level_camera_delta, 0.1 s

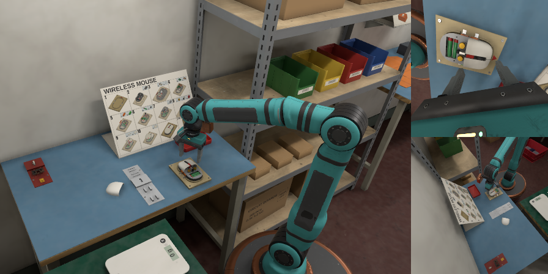R 13 968 1197, 0 100 0, -90 0 44, 71. Camera 1829, 5 58 81, 100 -8 0

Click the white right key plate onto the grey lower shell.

R498499502500500500500
